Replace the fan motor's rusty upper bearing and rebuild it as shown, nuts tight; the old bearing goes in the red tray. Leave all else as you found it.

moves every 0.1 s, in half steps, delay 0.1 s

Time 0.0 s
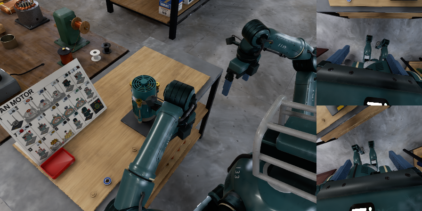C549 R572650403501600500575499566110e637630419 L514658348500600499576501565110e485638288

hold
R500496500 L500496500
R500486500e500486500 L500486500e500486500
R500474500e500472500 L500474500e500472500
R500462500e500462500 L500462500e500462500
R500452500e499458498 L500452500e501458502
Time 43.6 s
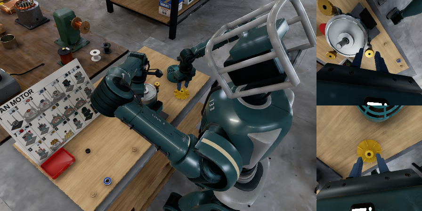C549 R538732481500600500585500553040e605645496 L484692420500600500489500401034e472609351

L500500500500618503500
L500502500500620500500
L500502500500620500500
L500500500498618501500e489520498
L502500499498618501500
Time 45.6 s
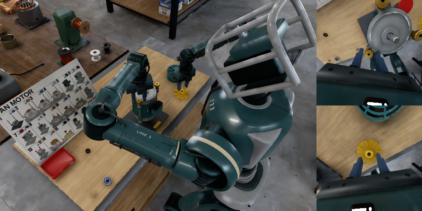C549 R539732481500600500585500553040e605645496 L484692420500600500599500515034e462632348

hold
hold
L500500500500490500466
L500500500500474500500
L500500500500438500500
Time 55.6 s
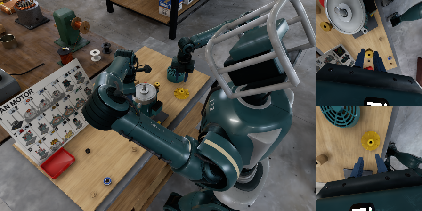C549 R534712477500600500593500462035e605639495 L472684409500600500514500401025e471604339

R470450472498610501500 L452588453498598501500
R470450472500610500500 L459596460500600503500
R471450469500608500500 L463598465500600503500e472560478
R470450468498608501500 L464600467498600501500e477558485
R468452469498608501500 L466602470500600500500e476576480
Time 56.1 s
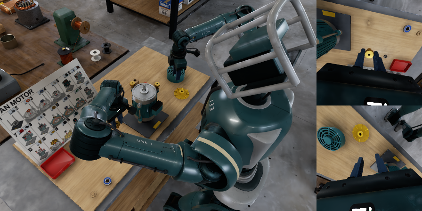C549 R525697468500600500507500400035e595630494 L459711397500600500423500436025e460625328

R466454470498610501500 L474606474500598500500e480580485
R466456466498610501500 L483600483501588502500
R463460462498608501500e455460478 L490588493500576503500
R460466462500608500500e453458475 L496564498498546501500
R458474459500608500500e450462472 L499540498500516500500
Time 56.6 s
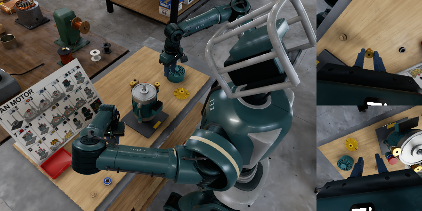C549 R516686460500600500426500433035e586622490 L455734393500600500400500501025e457639328

R456482455498610501500e449466470 L500526500
R456486455498610501500e447468467 L500520500e499520498
R457494457498604501500e448472466 L500512500
R460502462498592501500e454478467
R477504477500556500500
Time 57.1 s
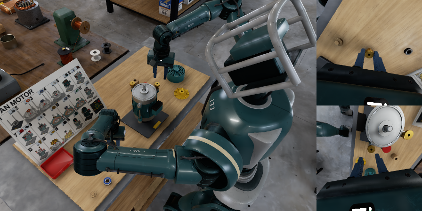C549 R505683448500600500403500525035e572613481 L455740393500600500400500504025e456644329

R490502493500520500500
hold
hold
L500500500500500500500
hold
hold
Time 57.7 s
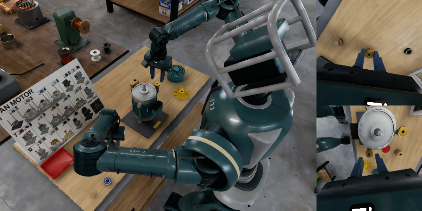C549 R503683446500600500409500541035e568611479 L455740393500600500400500504025e456644329

hold
R500520500500512500500 L500500500500500500515
R500540500500524500500 L500500500500500500510
R500542500500524500500
R500530500500518500500
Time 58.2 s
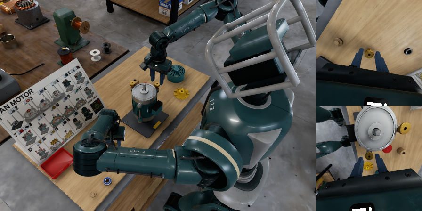C549 R503689446500600500414500550035e567612479 L455740393500600500400500504035e456644329

R500516500500510500500 L500500500
L500498500
L500484500
L500468500
L500462500
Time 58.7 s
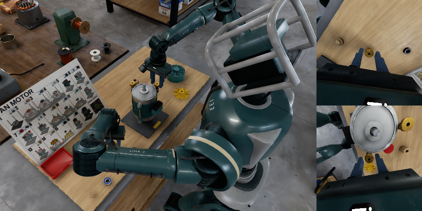C549 R503691446500600500417500556035e566613479 L455736393500600500400500504035e457643328

L502466499
L500480500
hold
L500500500
hold
R500500500500500500465
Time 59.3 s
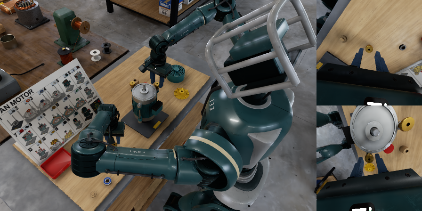C549 R503691446500600500417500556035e566613479 L455732393500600500400500504035e457640326

hold
hold
hold
hold
hold
R500500500500454500500
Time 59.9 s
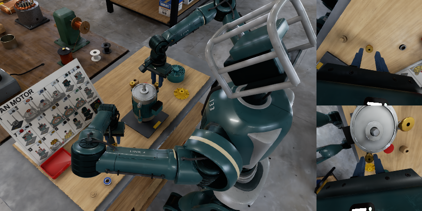C549 R503691446500600500417500556025e566613479 L455732393500600500400500504035e457640326

R500500500500408500500
R500500500500390500500
R500500500500390500500
R500500500500388500500
R500500500502388499500e500514507
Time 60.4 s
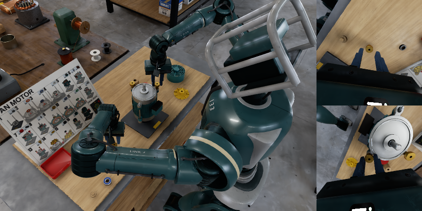C549 R503691446500600500406500465025e567620482 L455732393500600500400500504035e457640326

R500500500502388499500
R500500500502388499500
R500500500502388499500
R500500500502388499500
R500500500503390500500e501512504
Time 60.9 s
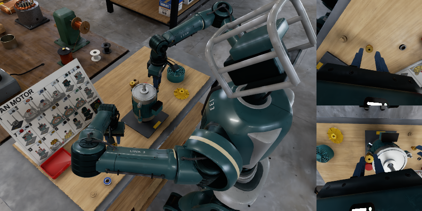C549 R503691446500600499483499402025e567625484 L455732393500600500400500504035e457640326

R500500500503390500500
R500500500502388499500
R500500500502388499500
R500500500501388502500e500510503
R500500500501388502500
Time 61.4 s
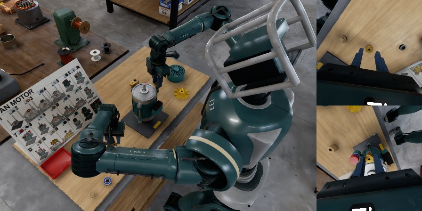C549 R503691446500600499576500435025e567628485 L455732393500600500400500504035e457640326

R500500500503388500500
R500500500503388500500
R500500500500388500500
R500500500500388500500e498508501
R500500500500388500500
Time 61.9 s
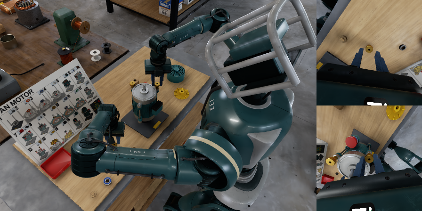C549 R503691446500600500595500532025e566632486 L455732393500600500400500504035e457640326

R500500500500388500500
R500500500500388500500
R500500500502390499500
R500500500503390500500e497506500
R500500500503396500500
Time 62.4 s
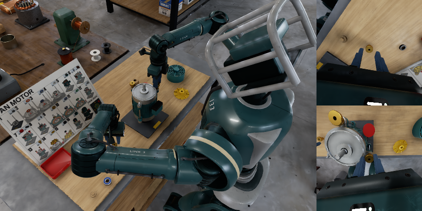C549 R503691446500600499521501598025e566635487 L455732393500600500400500504035e457640326

R501500502502434499500
R501500502502476499500
hold
hold
R500500500500510500515
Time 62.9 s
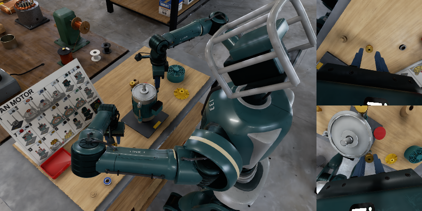C549 R503691446500600499491501600025e566636487 L455732393500600500400500504035e457640326

R500500500500526500509
R500500500500562500500
R500500500500598500500e500486497
R500500500500616500500
R500500500500618500500
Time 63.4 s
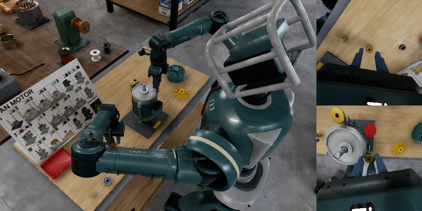C549 R503691446500600500545500589034e566635487 L455732393500600500400500504035e457641326

R500500500500618500500e500486497
R500500500500618500500
R500500500498620501500
R500500500498620501500e503486498
R500500500498618501500
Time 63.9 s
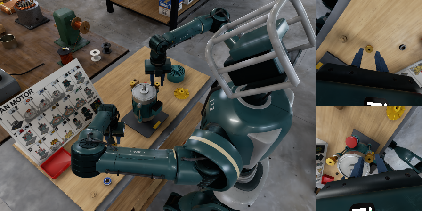C549 R503691446500600500599500490034e567630486 L455732393500600500400500504035e457641326

R499500498500618500500
R502502499500618500500
R500500500498618501500e501480494
R500498500498618501500
R500498500500620500500
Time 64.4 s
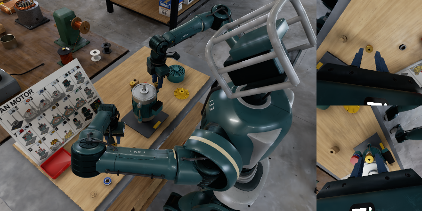C549 R503691446500600500546500411034e567627485 L455732393500600500400500504035e457640326

R500500500500620500500
R500500500498618501500e501482494
R500500500498618501500
R500500500498618501500
R500500500500618500500e500478490
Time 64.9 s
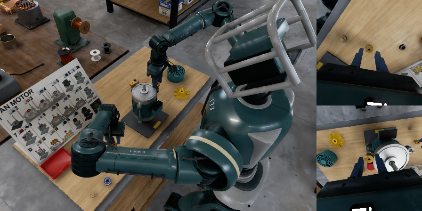C549 R503691446500600500433500426034e567622483 L455732393500600500400500504035e457640326

R500500500499618498500
R499500498498620501500
R500500500498620501500e499476488
R500500500500618500500
R500500500500610500500
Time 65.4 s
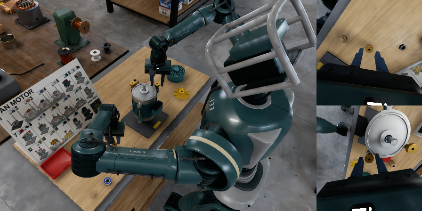C549 R503691446500600500404500526034e567615480 L455731393500600500400500504035e457640326

R500500500500570500500
hold
hold
R500502500500500500500
hold
R500500500
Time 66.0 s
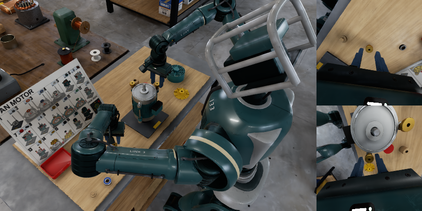C549 R503691446500600500416500555034e566614479 L455732393500600500400500504035e457640326

R500500500500498500466
R500500500500490500500
R500500500500474500500
R500500500500438500500
R500500500500402500500
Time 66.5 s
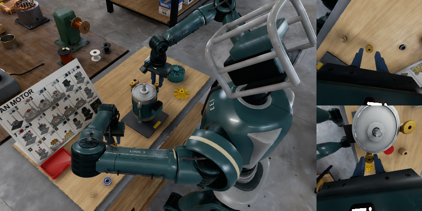C549 R503691446500600500409500542025e567616480 L455732393500600500400500504035e457640326

R500500500500386500500
R500500500502382499500e499518508
R500500500502382499500
R498500501502380499500
R498500501502380499500
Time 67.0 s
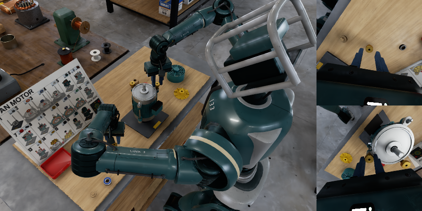C549 R503691446500600500413500451025e567620483 L455732393500600500400500504035e457640326

R498500501502382499500
R498500501502382499500e497512502
R498500501503382500500
R498500501503382500500
R497500500501380502500
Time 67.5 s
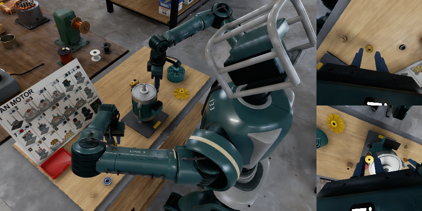C549 R503691446500600499515499401025e567626485 L455732393500600500400500504035e457640326

R497500500501380502500
R497500500501380502500e500510503
R497500500501382502500
R499500498501382502500
R499500498501380502500
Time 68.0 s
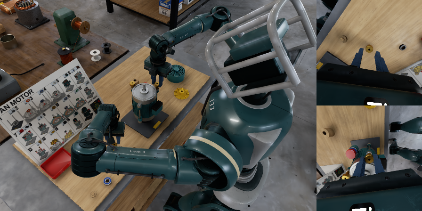C549 R503691446501600499591499459025e566629486 L455732393500600500400500504035e457640326

R499500498501380502500
R499500498501380502500e502508503
R499500498501382502500
R499500498500382500500
R499500498500382500500
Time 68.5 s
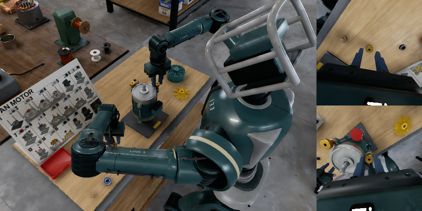C549 R503691446500600500578500563025e566633486 L455732393500600500400500504035e457640326

R499500498500380500500
R500500500500388500500e501504502
R500500500500430500500
hold
hold
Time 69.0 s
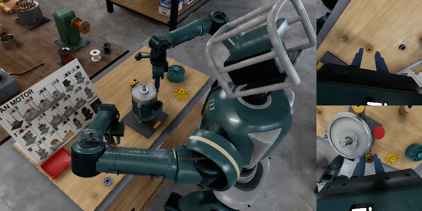C549 R503691446500600499493501600025e566635487 L455732393500600500400500504035e457640326

hold
R500500500500510500514
R500500500500526500509
R500500500500562500500
R500500500500598500500
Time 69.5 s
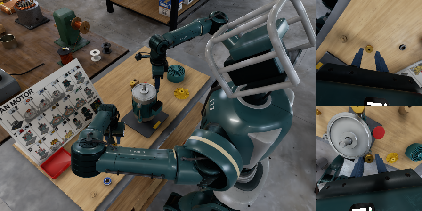C549 R503691446500600500500500600038e566635487 L455732393500600500400500504035e457640326

R500500500500616500500
R500500500500618500500e500486497
R500500500500618500500
R500500500498618501500
R500500500498618501500e503486498
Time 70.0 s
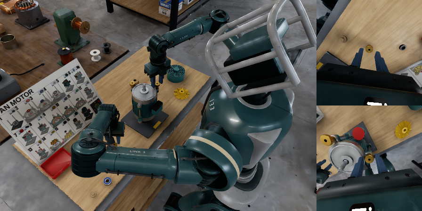C549 R503691446500600500590500543034e566632486 L455732393500600500400500504035e457640326

R500500500498618501500
R500500500500620500500
R500500500500620500500e499484496
R500500500498620501500
R500500500498618501500
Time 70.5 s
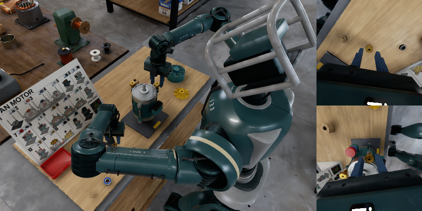C549 R503691446500600500585500448034e566629486 L455732393500600500400500504035e457640326

R500500500498618501500e501482494
R500500500500618500500
R500500500500618500500
R500500500498618501500
R500500500498620501500e503478493
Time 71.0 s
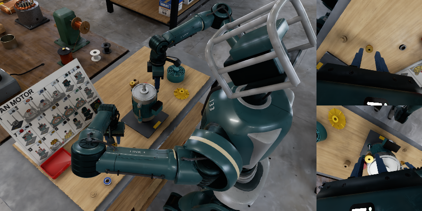C549 R503691446500600500482500402034e567624484 L455732393500600500400500504035e457640326

R500500500498620501500
R500500500500618500500
R502500499499618498500
R500500500498618501500e499476488
R500500500498618501500
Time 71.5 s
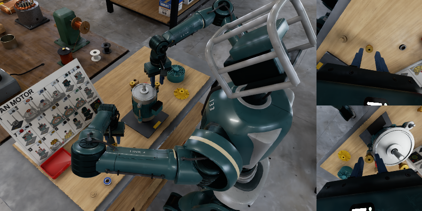C549 R503691446500600500404500472034e567619482 L455732393500600500400500504035e457640326

R500498500500618500500
R500500500499610498500
R500500500498570501500
R501500502500526500500
hold
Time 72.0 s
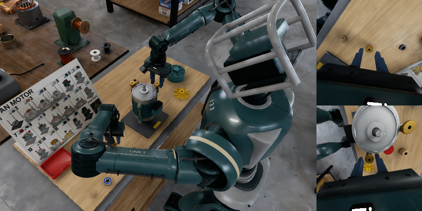C549 R503691446500600500416500554034e567615480 L455732393500600500400500504035e457640326

R500500500500500500500
hold
R500500500500498500466
R500500500500490500500
R499500498500474500500
R500500500500438500500
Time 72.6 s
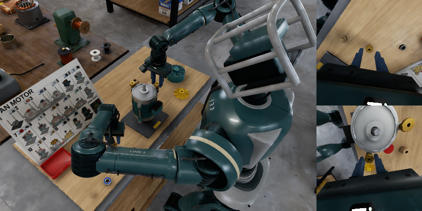C549 R503691446500600500414500550025e567615480 L455732393500600500400500504035e457640326

R500500500500402500500e500514507
R500500500502386499500
R500500500502382499500
R500500500502382499500
R500500500500382500500
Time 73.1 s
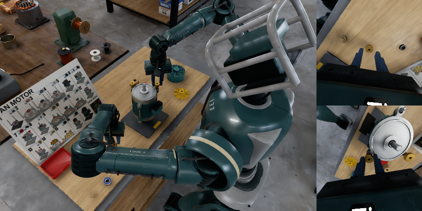C549 R503691446500600500408500460025e567621483 L455732393500600500400500504035e457640326

R500500500502380499500
R500500500502380499500e499514506
R500500500502382499500
R500500500502382499500
R500500500503380500500
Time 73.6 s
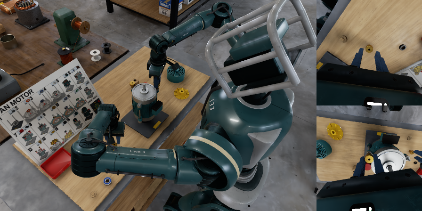C549 R503691446500600500493500400025e567626485 L455732393500600500400500504035e457640326

R500500500501380502500
R500500500500382500500e500510503
R500500500502382499500
R498500501503382500500
R498500501501380502500
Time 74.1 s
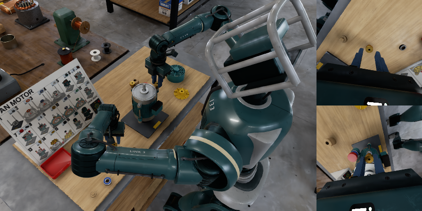C549 R503691446500600500586500449025e566630486 L455732393500600500400500504035e457640326

R498500501500382500500
R498500501500382500500e502508503
R498500501501382502500
R498500501501380502500
R498500501500380500500
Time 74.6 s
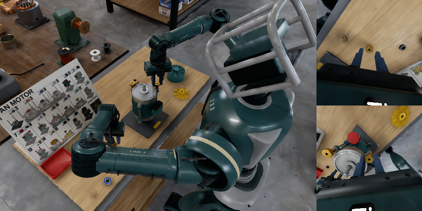C549 R503691446500600500590500544025e566632486 L455732393500600500400500504035e457640326

R498500501502382499500
R498500501501382502500e497506500
R498500501501390502500
R497500500501430502500
hold
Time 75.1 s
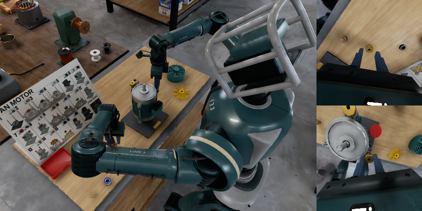C549 R503691446500600499496501600025e566636487 L455732393500600500400500504035e457640326

hold
hold
R497500500501510502515
R497500500501526502509
R498500501500562500500
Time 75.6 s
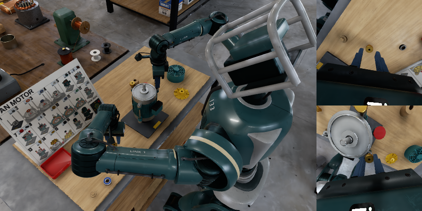C549 R503691446500600500496500600030e566636487 L455732393500600500400500504035e457640326

R500502500500598500500
R502500499500616500500e500484497
R502500499498618501500
R500500500498620501500
R500500500498620501500e500488497
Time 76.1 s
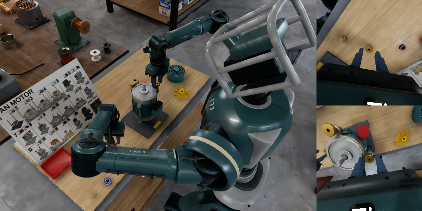C549 R503691446500600500571500571034e566633487 L455732393500600500400500504035e457640326

R500500500500618500500
R500500500500618500500
R500500500498618501500e502484496
R500500500498618501500
R500500500498620501500
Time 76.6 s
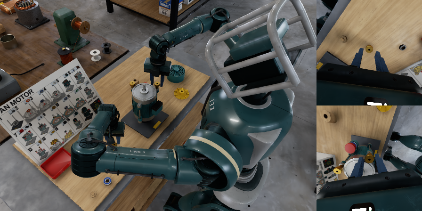C549 R503691446500600500595500469034e566630486 L455732393500600500400500504035e457640326

R500500500498620501500
R500500500498618501500e501480494
R500500500499618498500
R500500500499618498500
R500500500500618500500
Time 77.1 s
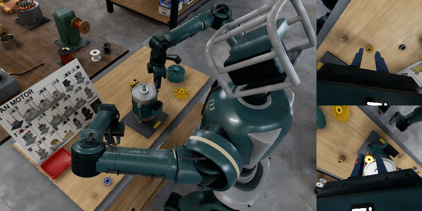C549 R503691446500600500504500400034e566625484 L455732393500600500400500504035e457640326

R500500500498618501500e503480493 L500500500
R502500499498618501500
R500500500500618500500
R500500500500620500500
R500500500500620500500e500476490
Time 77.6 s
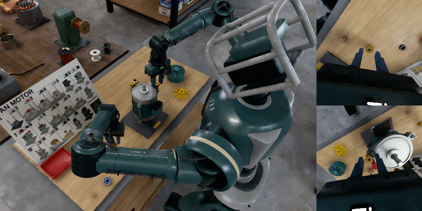C549 R503691446500600500419500442034e567621483 L455732393500600500400500504035e457641326

R500500500498618501500
R500500500498618501500
R500500500498612501500
R500500500499570498500
hold
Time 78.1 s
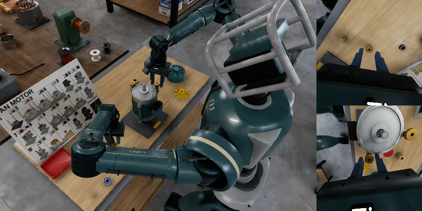C549 R503691446499600500414500551034e567615480 L455732393500600500400500504035e457640326

R500500500500504500500
hold
hold
R501500502500488500467
R500500500500472500500e500498500
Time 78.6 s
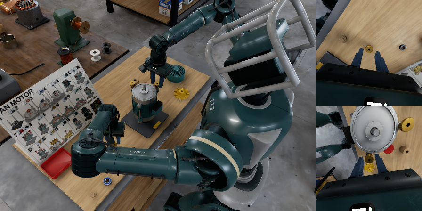C549 R503691446500600500416500554034e567616480 L455732393500600500400500504035e457640326

R500500500502438499500
R500500500502404499500
R500500500500386500500
R500500500500380500500
R500500500502380499500
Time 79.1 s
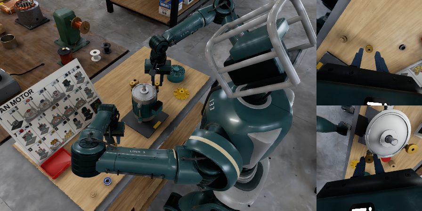C549 R503691446500600500400500493025e567618482 L455732393500600500400500504035e457640326

R500500500502382499500
R500500500502382499500e498514504
R500500500502380499500
R500500500502380499500
R500500500503382500500
